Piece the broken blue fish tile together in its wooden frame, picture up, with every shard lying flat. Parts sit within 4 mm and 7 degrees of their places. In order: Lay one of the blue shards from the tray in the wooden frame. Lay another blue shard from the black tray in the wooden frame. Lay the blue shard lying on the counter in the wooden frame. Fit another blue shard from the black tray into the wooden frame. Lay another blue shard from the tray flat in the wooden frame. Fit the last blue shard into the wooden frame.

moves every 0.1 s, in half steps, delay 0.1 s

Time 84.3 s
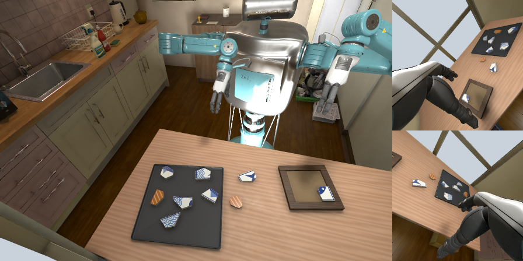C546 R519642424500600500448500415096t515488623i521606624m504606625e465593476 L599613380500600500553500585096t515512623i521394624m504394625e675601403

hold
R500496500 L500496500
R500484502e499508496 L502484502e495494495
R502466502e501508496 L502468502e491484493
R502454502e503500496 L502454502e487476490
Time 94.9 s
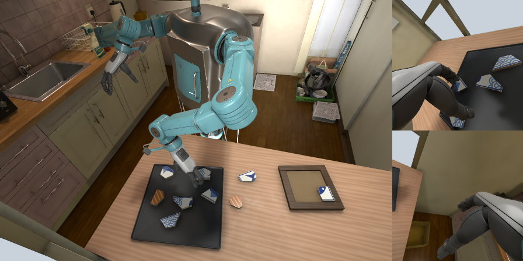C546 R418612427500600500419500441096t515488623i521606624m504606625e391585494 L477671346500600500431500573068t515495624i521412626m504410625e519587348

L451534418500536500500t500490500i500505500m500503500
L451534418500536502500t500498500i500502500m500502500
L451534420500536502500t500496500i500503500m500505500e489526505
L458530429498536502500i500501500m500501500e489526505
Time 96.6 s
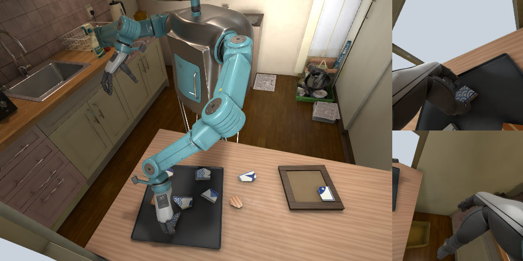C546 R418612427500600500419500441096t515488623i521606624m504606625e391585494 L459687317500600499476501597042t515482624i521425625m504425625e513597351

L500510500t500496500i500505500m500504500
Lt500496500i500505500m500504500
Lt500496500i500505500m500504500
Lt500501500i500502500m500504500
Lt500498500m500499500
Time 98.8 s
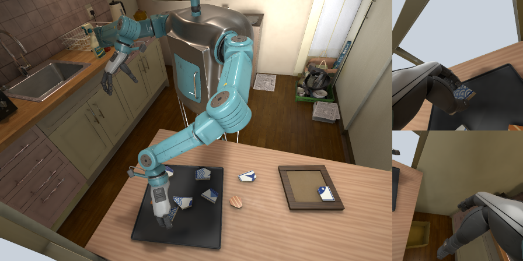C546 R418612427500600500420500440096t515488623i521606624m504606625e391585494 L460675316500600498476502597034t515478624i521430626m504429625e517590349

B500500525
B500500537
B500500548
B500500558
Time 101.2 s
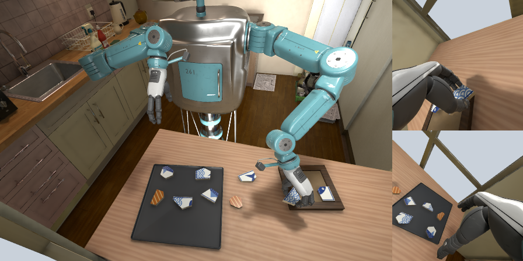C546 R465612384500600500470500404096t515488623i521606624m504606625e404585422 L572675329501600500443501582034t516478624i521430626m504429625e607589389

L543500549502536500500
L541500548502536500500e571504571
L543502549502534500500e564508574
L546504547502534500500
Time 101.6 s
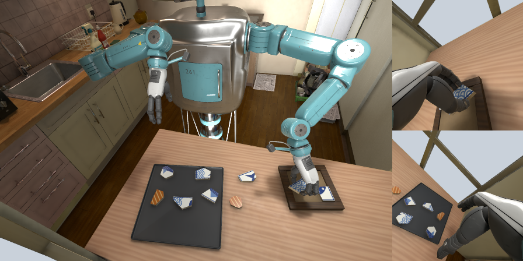C546 R465612384500600500470500404096t515488623i521606624m504606625e404585422 L581675339501600501467500594034t516478624i521430626m504429625e621590404

L544506547502534500500
L544512547504534501500
L544514547504534501500
L538514542502534502500
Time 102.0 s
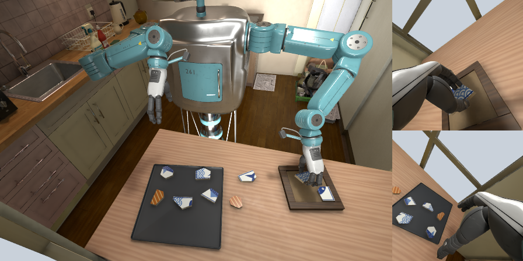C546 R465612384500600500470500404096t515488623i521606624m504606625e404585422 L591677349501600502491498600034t516478624i521430626m504429625e630591419

L531512535502532502500
L523508524502526500500
L514504512502518500500
L505506505
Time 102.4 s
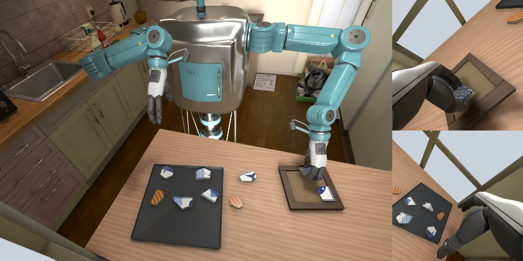C546 R465612384500600500470500404096t515488623i521606624m504606625e404585422 L596679355501600503511497599034t516478624i521430626m504429625e633591428

L502506502
hold
L500502500
hold
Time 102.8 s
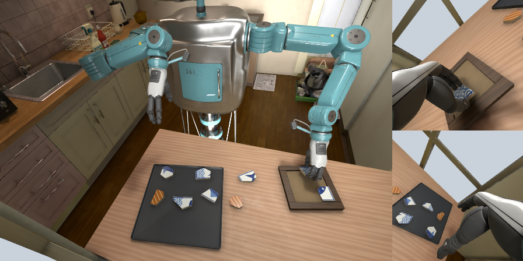C546 R465612384500600500470500404096t515488623i521606624m504606625e404585422 L596680355501600503511497599034t516478624i521430626m504429625e633591428

hold
hold
L498504500498502500500
L496508501498502498500
L496512501
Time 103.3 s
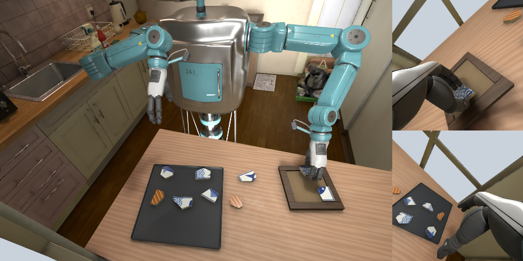C546 R465612384500600500470500404096t515488623i521606624m504606625e404585422 L596681355501600503512497599034t516478624i521430626m504429625e633591427

L496514499
L498512500
L500506500
L502504500
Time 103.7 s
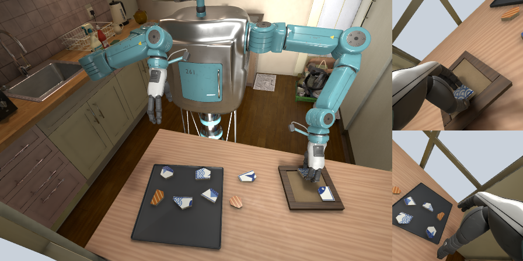C546 R465612384500600500470500404096t515488623i521606624m504606625e404585422 L595683355502600503512497599034t516478624i521430626m504429625e633591425

L502506500
L500508502
L500506502
hold
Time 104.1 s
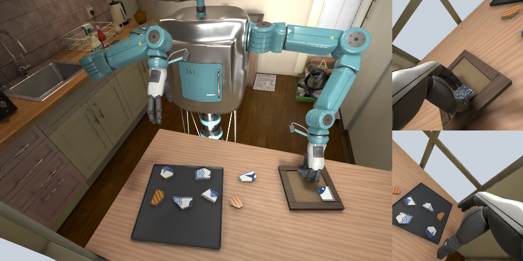C546 R465612384500600500470500404096t515488623i521606624m504606625e404585422 L595684355502600503512497599034t516478624i521430626m504429625e632591425

hold
hold
R490502503 L500500502t500498500i500502500m500501500
R479504505e477488517 L499498504t499500500i500501500m500501500
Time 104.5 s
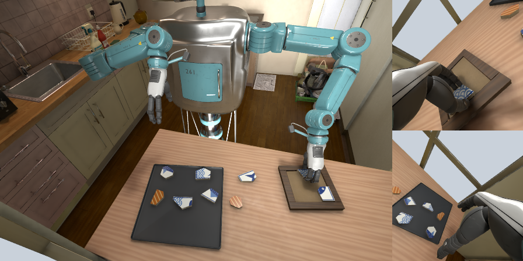C546 R464612384500600500470500404096t515488623i521606624m504606625e403586423 L595685355502600503512497599034t516479624i521430626m504429625e632591425

R458508510e454478536 L501496504t500501500i500499500m500499500
R439512513e440470554 L501494504t500502500i500498500m500498500
R419516519e429468575 L499492504t500502500i500497500m500497500
R408518521e425488586 L498488502t500503500i500497500m500497500
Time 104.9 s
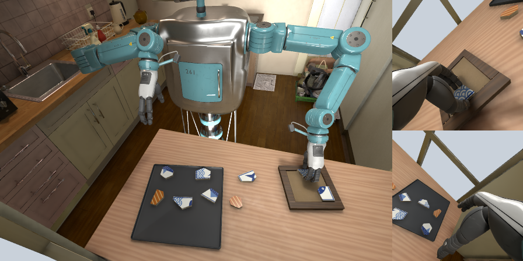C546 R450615387500600500470500404096t515488623i521606624m504606625e391580434 L595683356502600503512497599039t515481624i521427626m504426626e633591426

R402520522e430508593 L492482501500494500500t500508500i500490500m500492500
R404520520 L480478501500486500500t500513500i500486500m500487500
R415518518 L461476502498476500500t500517500i500483499m500484500
R429514516 L445476504498468500500t500511500
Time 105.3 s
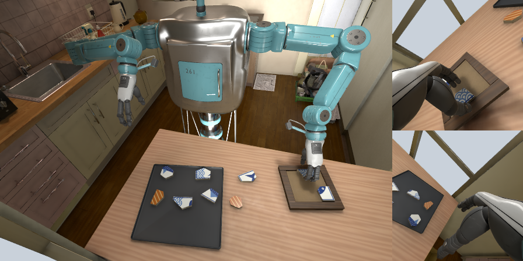C546 R433619391500600500471500404096t515488623i521606624m504606625e378583453 L591679357501600502502497600065t515493625i521413626m504413626e633591425

R450510511 L429476504498464500500t500506500
R471508506 L416480506500462500500
R488504502 L412488507500462500500
L410496507500462500500
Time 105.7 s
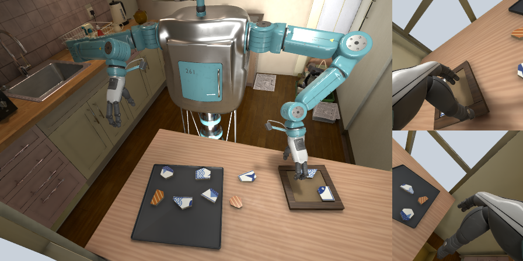C546 R425621392500600500471500404096t515488623i521606624m504606625e375584460 L574675358501600502475498597077t515499624i521408625m504408626e626591410

L410500507498462498500
L412500507498462498500
L412500507500462500500
L412500507500462500500
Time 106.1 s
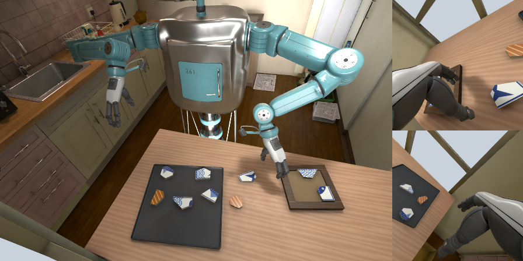C546 R425621392500600500471500404096t515488623i521606624m504606625e375584460 L556675359501600501450499587077t515499624i521407625m504408626e608595391

L412500509500464500500
L410502509500464500500
L410500507500462500500e391522458
L410500507500462500500e388510466
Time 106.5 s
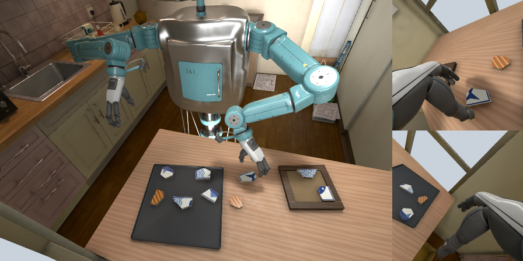C546 R425621392500600500470500404096t515488623i521606624m504606625e375584460 L537675361501600502428499570077t515499624i521407625m504408626e585601379

L410500507498464500500e383490471
L410502507498464500500e378480480
L412510507498464500500e384484491
L412516507500464500500e386496504
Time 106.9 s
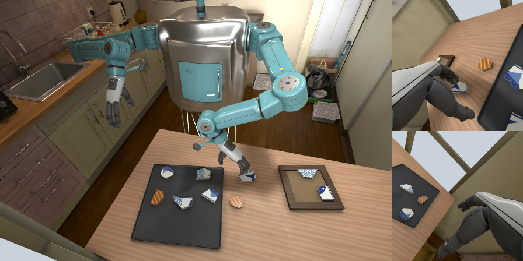C546 R425621392500600500470500404096t515488623i521606624m504606625e375584460 L518676362501600501412501548077t515499624i521407625m504408626e560599375

L412522506500464500500e393514515
L412524506500462502500
L424526507498462502500
L439524505498466502500
